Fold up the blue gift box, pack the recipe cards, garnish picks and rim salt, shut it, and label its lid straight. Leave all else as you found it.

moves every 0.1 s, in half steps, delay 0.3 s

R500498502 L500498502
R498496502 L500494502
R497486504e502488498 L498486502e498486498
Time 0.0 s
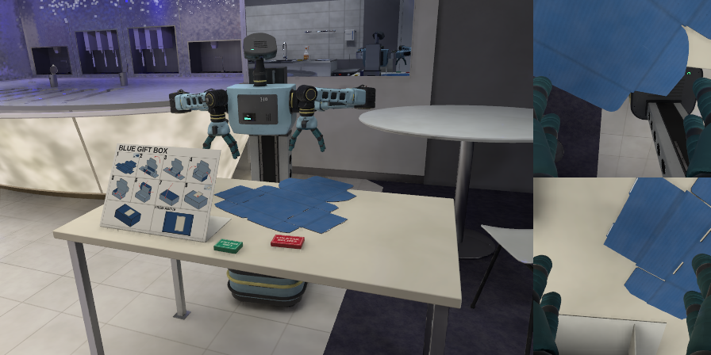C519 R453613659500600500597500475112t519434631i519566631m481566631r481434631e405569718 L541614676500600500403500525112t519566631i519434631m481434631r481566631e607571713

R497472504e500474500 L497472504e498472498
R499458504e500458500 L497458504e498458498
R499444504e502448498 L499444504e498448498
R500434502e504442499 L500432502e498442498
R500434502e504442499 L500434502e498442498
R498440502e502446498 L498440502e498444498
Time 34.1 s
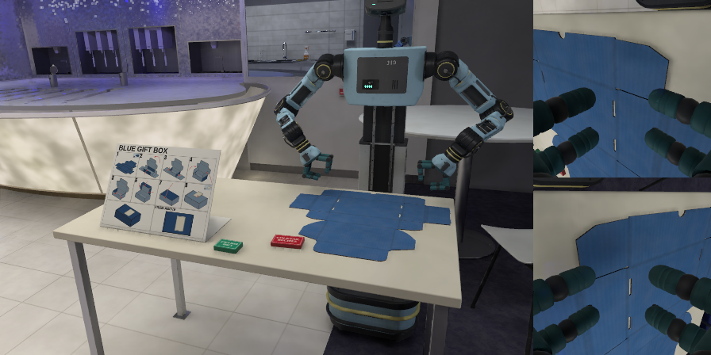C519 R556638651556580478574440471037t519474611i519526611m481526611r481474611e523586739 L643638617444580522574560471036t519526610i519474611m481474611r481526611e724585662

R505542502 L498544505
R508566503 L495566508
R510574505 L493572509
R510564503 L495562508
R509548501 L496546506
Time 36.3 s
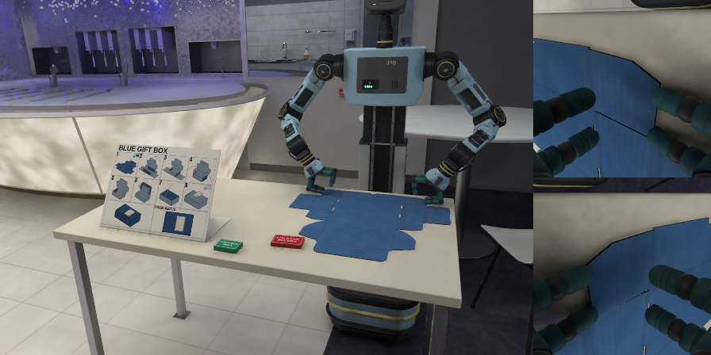C519 R560652651555580479575441471038t519472612i519526611m481526611r481472612e527590737 L639652619445581521575559471039t519529613i519474611m481474611r481529613e719590663

R583446471t500504498i500496498m500496498r500506497 L420446537t500496499r500494498
R592464467t500501500i500498499m500499499r500503499e535538461 L408464539t500498500i500502499m500502499
R594492466t500498501i500501500m500501500r500499501 L407494542
R589518469t500496503i500502501m500502501 L412520538t500503502i500499500m500499500r500502502
R574550474t500495503i500503501m500503501r500496503 L428552531t500505503i500498501m500498501r500504502
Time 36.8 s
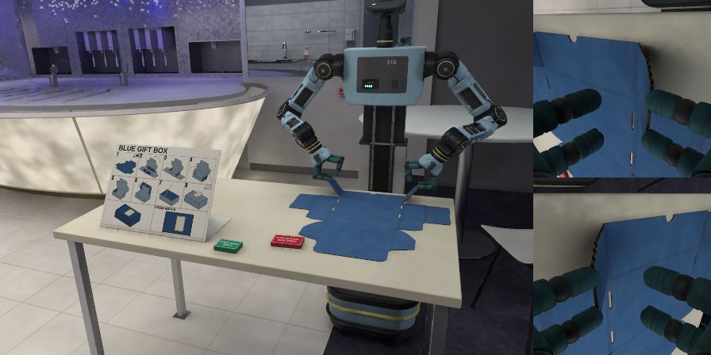C519 R568638647555581479576441471028t519478608i519522609m481522609r481478608e526590734 L631639622445581521575559471028t519522608i519478609m481478609r481522608e718590662

R557574481r500495503 L447574524i500497501m500497501r500506503
R537572486i500502501m500502501r500496502 L463572516t500505502i500495502m500495502r500507503
R525562493 L477562513
R511536500m500501501 L490534508r500503501
R501502504 L501502504t500502501
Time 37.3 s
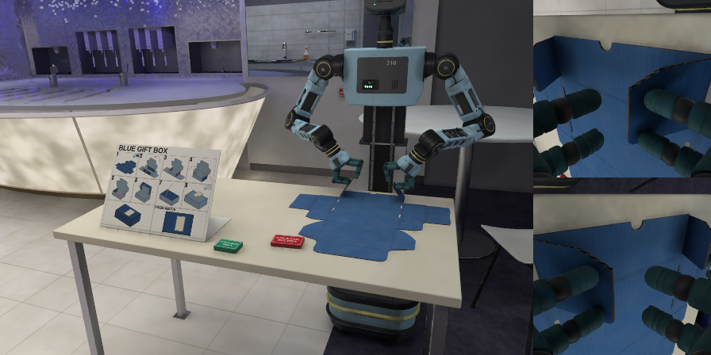C519 R585643641556580479575440471032t519476610i519524609m481524609r481477609e535598727 L614644629444580522575560471029t519523610i519478609m481478609r481522609e707597661

R484450508i500501500 L517450494e516492498
R469408514m500501500 L532408488e531482491
R452392520 L549390482t500501500
R437402526t500499500m500501500r500499500 L564402476
R413438524e453464528 L579438461t500500499
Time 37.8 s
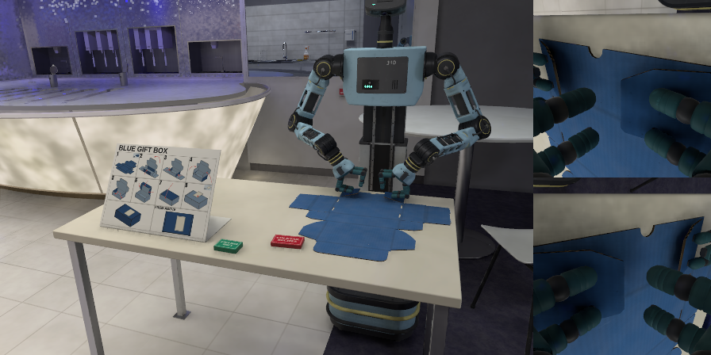C519 R587648640556580478575440471034t519475610i519525610m481525610r481475610e537599726 L612649630444580522574560471037t519527611i519474610m481474610r481526611e705598662

R396476514e459468522 L586476440
R391506473e472484483 L561506406
R395522426e483500434 L528522376
R401528390e493510396 L496528354
R405530373 L484530344
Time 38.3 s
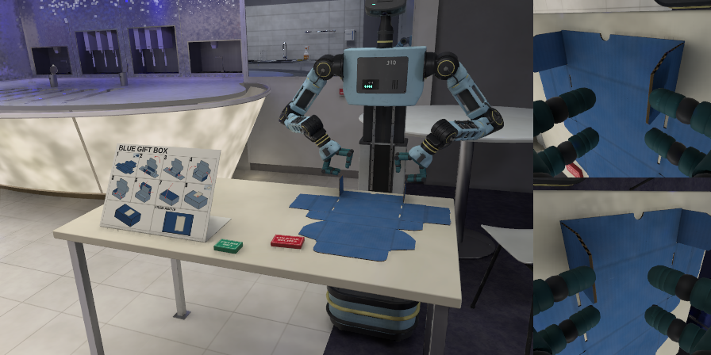C519 R572632644556580478575440471036t519474610i519526610m481526611r481474610e527592731 L626632623444580521574560471036t519526610i519474610m481474610r481526611e716591660

R408530370 L478530341
R411530371 L477530344
R411530371 L477530344
R415528378 L478528352
R440518414 L484518397
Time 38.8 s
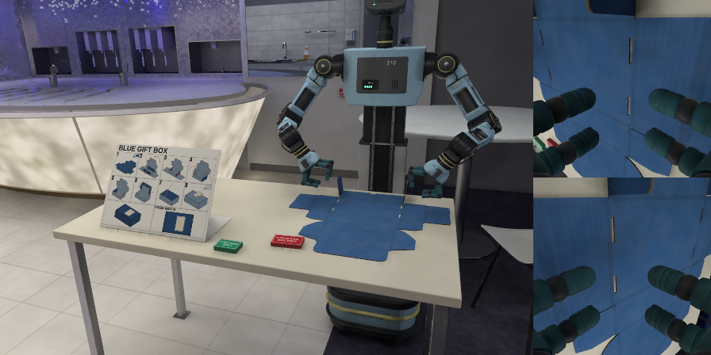C519 R551638623557579479574439472036t519474610i519526610m481526611r481474610e525593711 L627638593443579523574561472036t519526610i519474610m481474610r481526611e703592643

R468508456500502504500 L491506448
hold
hold
hold
hold
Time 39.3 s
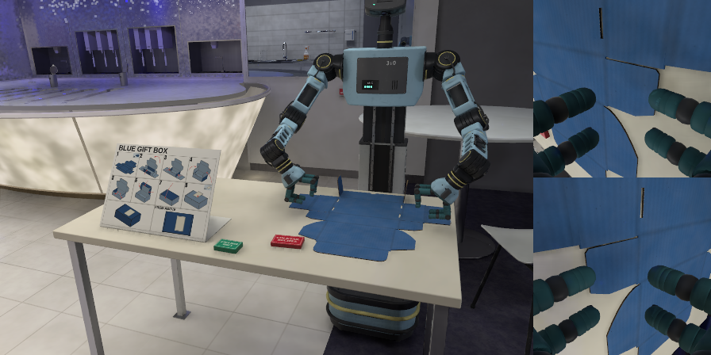C519 R536643601558579479574439471036t519474610i519526610m481526611r481474610e527586685 L624643567443579523574561472036t519526610i519474610m481474610r481526611e683584625

hold
L500500500
R502498499 L501500502
hold
hold
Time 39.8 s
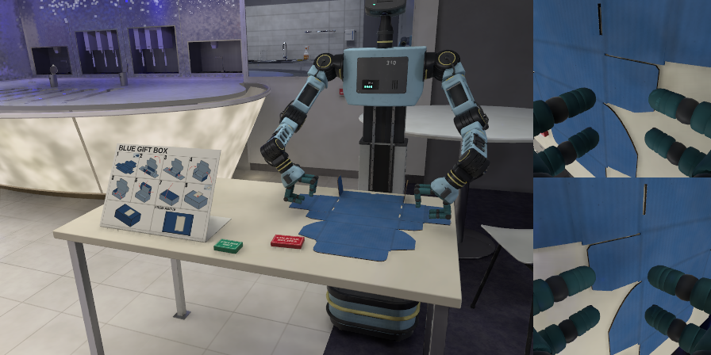C519 R536643601556580478574440471036t519474610i519526610m481526611r481474610e527586685 L624643566444580522574560471036t519526610i519474610m481474610r481526611e683584625

hold
R507532497 L493532505
R513562495 L488562507
R515566494 L486566508
R514546497 L488546507
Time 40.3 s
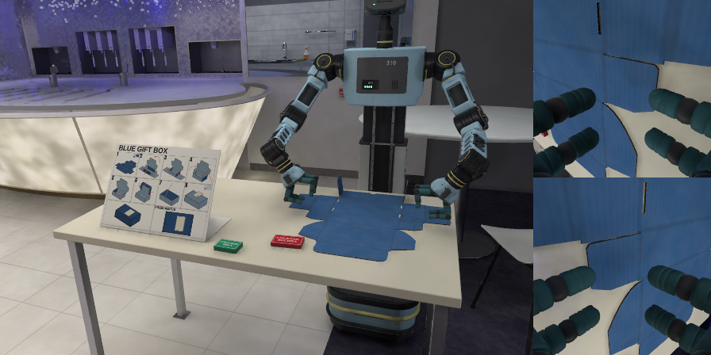C519 R536643601556580478575440471036t519474610i519526610m481526611r481474610e528586685 L624643566444580522574560471036t519526610i519474610m481474610r481526611e682584624

R516522496 L485522510
R520508497 L481506512
R518502497 L483502513t500501501
R514496497 L488498509r500501501
R512484498 L489488506r500501501
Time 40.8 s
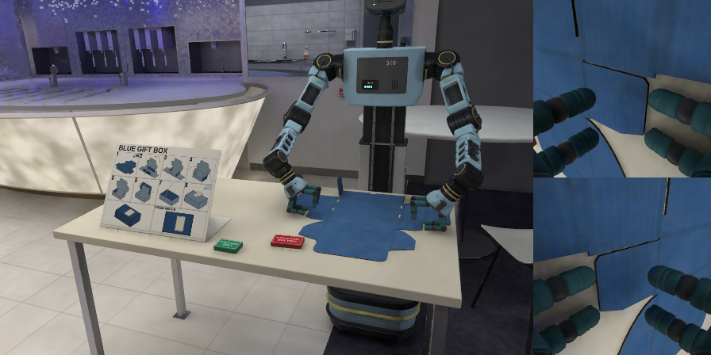C519 R538653599556580478574440471036t519474610i519526610m481526611r481474610e532585680 L621654567443580522574561471036t519526610i519474610m481474610r481526610e676583623

R514470497 L488474507r500501501
R519454495 L483456511
R529442491 L474442516
R546434485 L457432523
R564434478 L436432529r500499499
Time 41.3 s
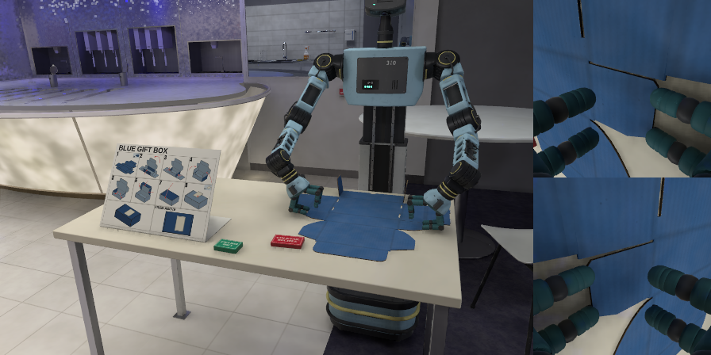C519 R540651599555581479575441471036t519473611i519526610m481526611r481473611e531586682 L619652568445580521575559471037t519527612i519474610m481474610r481527612e677584625

R583446471t500499501r500499501 L417446536
R594466466t500498502i500501501 L406468540
R596496466 L402498541
R589528469t500496503r500497503 L410528538r500503503
R572558475t500495504r500495504 L427560532t500506504r500505504
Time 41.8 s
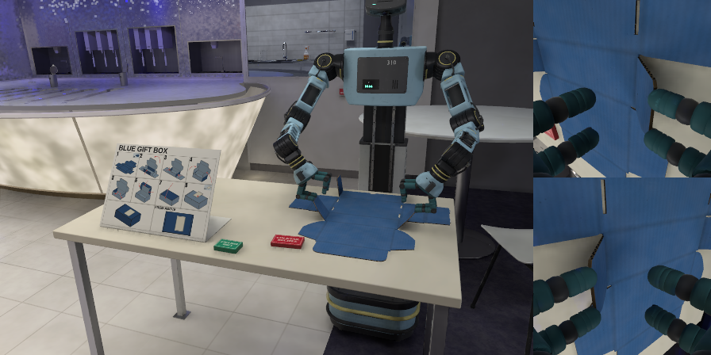C519 R550637595555581478575441471034t519476609i519526610m481526611r481476609e533587681 L610637571445581521575559471034t519524609i519474610m481474610r481525609e677585626

R555582481t500493505r500493505 L447582524t500508505r500508505
R539574485t500499500 L463576516t500505502
R526560495r500498500 L482560513t500501500
R510528503r500500499 L495530510r500501500
R498494507 L504496505t500499499
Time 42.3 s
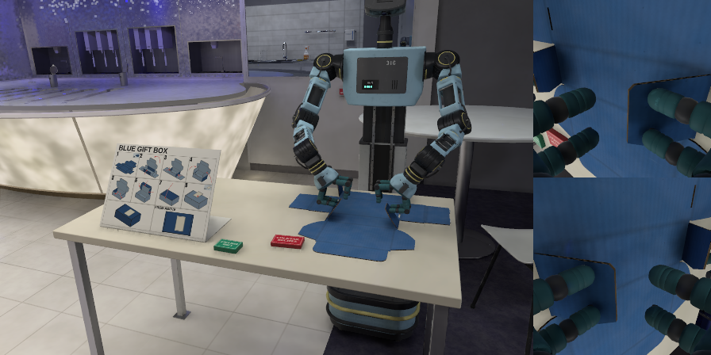C519 R565644589556580479575440471038t519473612i519527611m481526611r481473612e540587676 L594644577444580522575560471037t519527611i519474610m481474610r481525611e668586627

R482444509 L518446495
R467406515 L532404488r500501500
R450392521 L553390482
R433404532 L571404479r500500499
R413442548r500500499 L598442476
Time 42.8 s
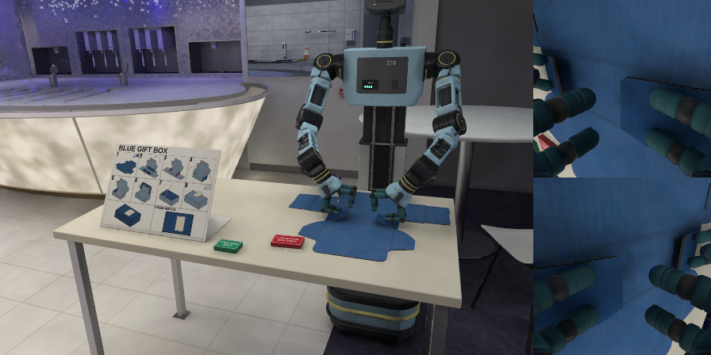C519 R567648588556580478575440471037t519473611i519527611m481526611r481473611e542588675 L592649578444580522574560471036t519526611i519474610m481474610r481527611e666586628

R396480565 L619480476
R395512591 L638512497
R405528615 L647528521
R416536634 L652536541
R423538640 L654538551
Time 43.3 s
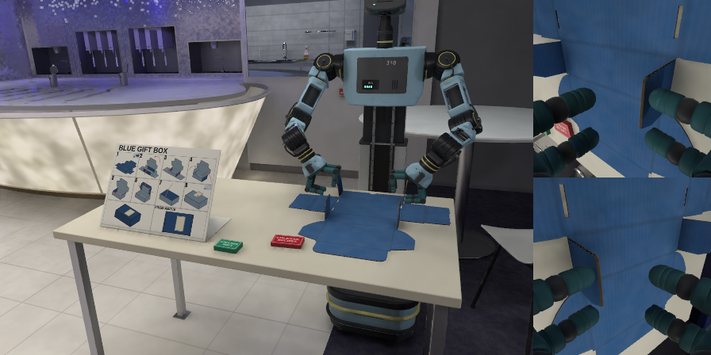C519 R552632596556580478575440471037t519473611i519527611m481526611r481474611e531588684 L608633573444580521575560471036t519526611i519474610m481474610r481526610e680586627

R423540642 L653540553
R426540633 L644538548
R448528595 L603528534
R472514551
hold
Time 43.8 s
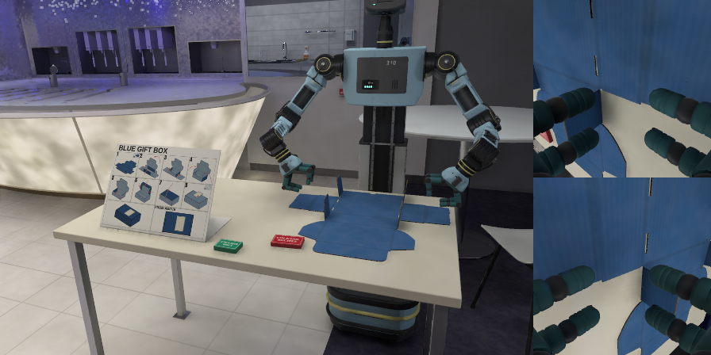C519 R533639622556580477575440471037t519473611i519527611m481526611r481474610e522590708 L640640580443580521574560471036t519526611i519474610m481474610r481526610e703589638

hold
hold
L501498504
hold
hold
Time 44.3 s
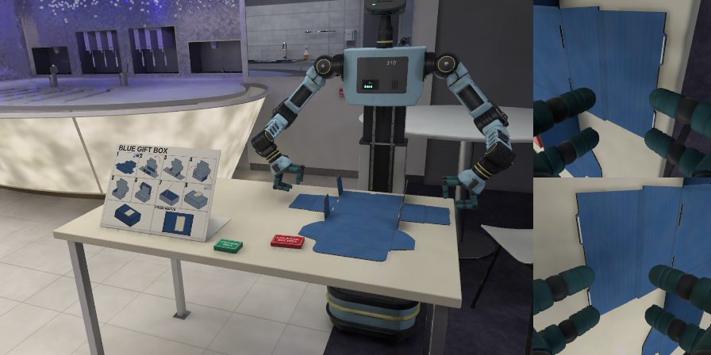C519 R526643633556580478574440471037t519473611i519527611m481526611r481474610e520589718 L653643584444580522574560471036t519526611i519474610m481474610r481526610e710588644

hold
R506534500 L494534502
R512564498 L487564505
R514568497 L486566508
R514546497 L488546507
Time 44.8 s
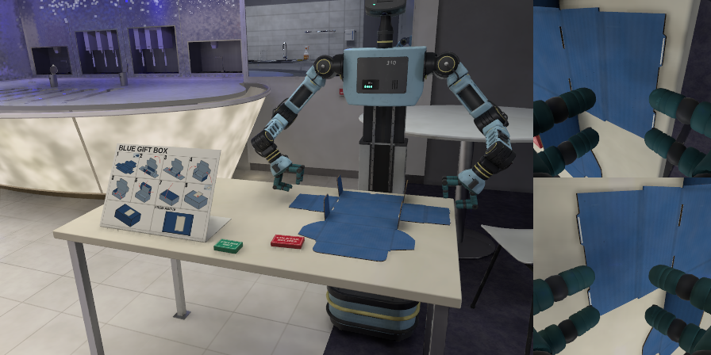C519 R526643634556580478575440471037t519473611i519527611m481526611r481474610e520589718 L653643585444580522574560471036t519526611i519474610m481474610r481526610e710588644

R516522496 L486522508
R520508497 L482508509
R518502497 L483502511
R514498497 L488500507r500501501
R509492496r500500501 L489494506t500501501
